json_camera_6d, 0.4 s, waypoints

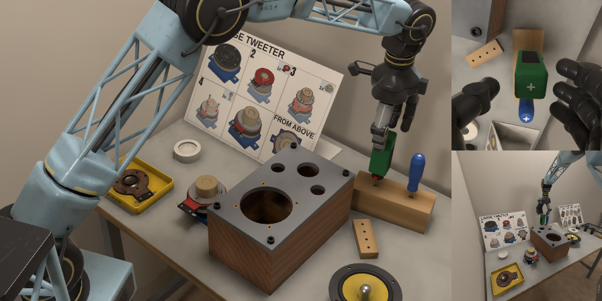R 357 -45 1415, 2 76 64, 49 -57 66, 65, tips 0 -45 176, 30 42 178, 0 43 178, -30 42 178. Camera 1125, -2 -76 -65
{"arm": {"position": [0.357, -0.045, 1.415], "rotation": [-0.871, -0.303, 0.387, 0.491, -0.569, 0.660], "gripper": 0.065, "thumb": [0.000, -0.045, 0.176], "index": [0.030, 0.042, 0.178], "middle": [0.000, 0.043, 0.178], "ring": [-0.030, 0.042, 0.178]}}

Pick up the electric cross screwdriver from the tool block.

{"arm": {"position": [0.358, 0.022, 1.470], "rotation": [-0.871, -0.300, 0.389, 0.491, -0.572, 0.657], "gripper": 0.065, "thumb": [0.000, -0.045, 0.176], "index": [0.030, 0.043, 0.178], "middle": [0.000, 0.043, 0.178], "ring": [-0.030, 0.043, 0.177]}}
